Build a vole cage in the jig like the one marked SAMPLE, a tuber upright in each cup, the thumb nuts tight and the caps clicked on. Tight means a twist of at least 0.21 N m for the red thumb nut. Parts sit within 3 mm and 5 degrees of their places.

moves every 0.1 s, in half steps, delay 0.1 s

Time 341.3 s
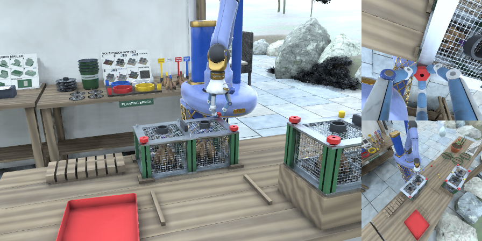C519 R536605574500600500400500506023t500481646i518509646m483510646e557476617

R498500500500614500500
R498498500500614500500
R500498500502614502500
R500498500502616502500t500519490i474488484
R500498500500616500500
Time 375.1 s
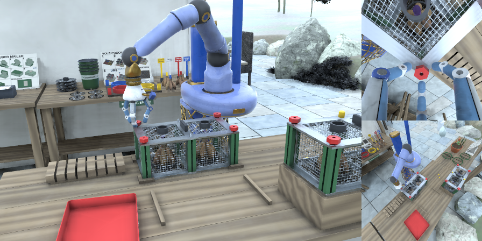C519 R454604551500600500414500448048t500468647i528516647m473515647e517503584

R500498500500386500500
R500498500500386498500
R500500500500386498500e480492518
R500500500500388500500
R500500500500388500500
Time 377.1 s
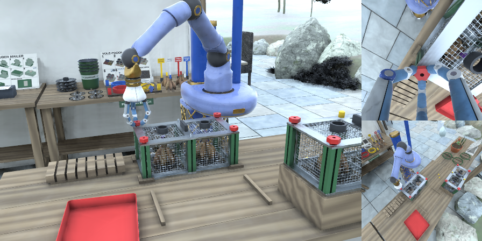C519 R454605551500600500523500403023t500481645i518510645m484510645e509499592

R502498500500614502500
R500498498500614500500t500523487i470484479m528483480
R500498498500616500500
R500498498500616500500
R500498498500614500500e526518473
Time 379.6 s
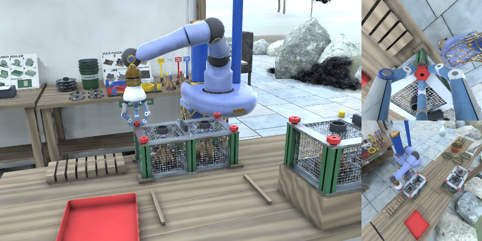C519 R453605551500600500581500559029t500478645i520512646m481512646e529520570

Rt500492501i507503501
Rm495503501
R500500502500498500500
R500498502500484500500t500499500
R500494500500462500500
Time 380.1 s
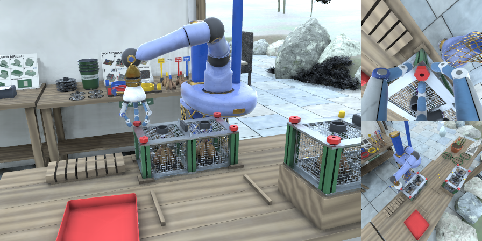C519 R453605552500600500580500561047t500469646i527515647m472516647e529520570

R500494500500430500500
R500498500500404500500e493482511
R500500500500390500500
R500500500500388500500
R500498500498386500500
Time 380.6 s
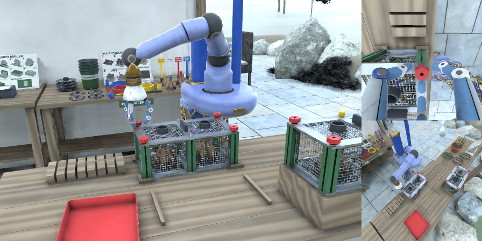C519 R454604551500600500516500599047t500468646i527515647m472516647e528516572

R500498500498386500500
R500498500500388500500e485480515
R500500500500388500500
R500500500500388500500
R500500502500388498500
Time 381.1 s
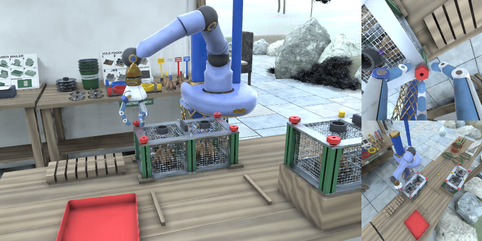C519 R454604551500600500424500565047t500468646i527515647m472516647e524509577

R500498500500388498500
R500500500500386500500
R500498500500388500500e484484518
R500500500500388500500
R500500500500388498500
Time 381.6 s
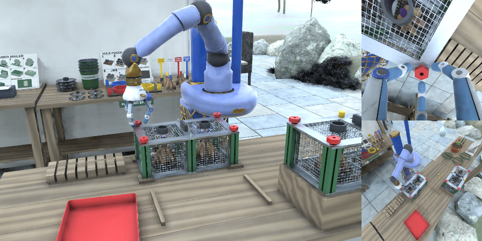C519 R454604551500600500405500468047t500468646i527515647m472516647e519504583

R500500500500388498500
R498498500500386500500
R500500500500386500500
R500500500500388498500
R500500500500388498500
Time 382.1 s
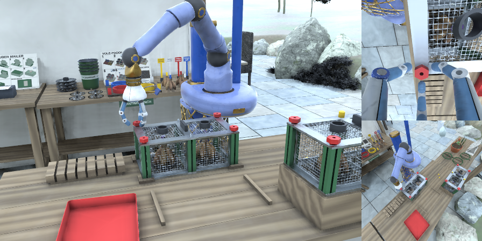C519 R454604551500600500478500402047t500468646i527515647m472516647e513500589

R500498500500388498500e484494520
R500498500500388500500
R500502500500386500500
R500504500500390500500t500502501i497499500m503498500
R500502500500410498500t500507501i492496500m508496500
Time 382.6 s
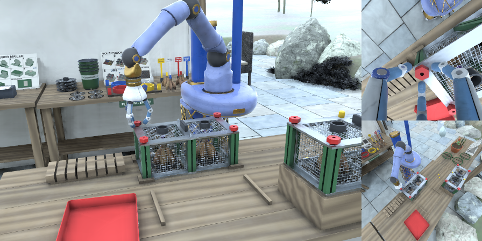C519 R454604551500600500572500431047t500469646i527515647m472516647e507498594

R502502500500434498500t500511500i489494500m511494500
R500502500500466500500t500503499i496498499m504498499
R500500500500492500500t500513495i485491493m515491493
R500498500500516500500t500504500i499499500m503498500
R500500500500538500500t500507498i490494496m509494496
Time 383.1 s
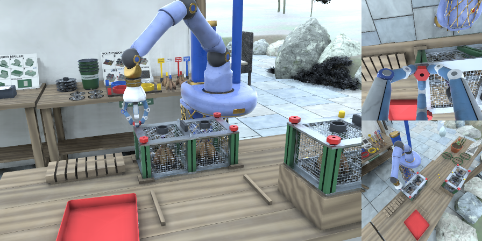C519 R454605551500600500593500463025t500479645i518511646m483510645e504498597

R500500500500570500500t500514494i479488488m519488489
R500500500500598500500t500521488i470484480m527483481
R500500500500612502500m526484482
R500500500500614502500t500522488i470484479m527483480
R500498500500614502500t500521488e528508473
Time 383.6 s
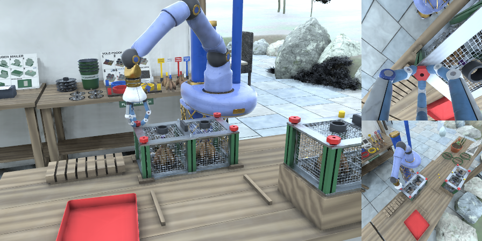C519 R454605551500600500541500409023t500480645i518510646m484510645e508499594

R500498500500614500500
R500498500500614500500
R500498500500614500500
R500498500500614502500t500522488i470484479m528484480
R500498500500614502500
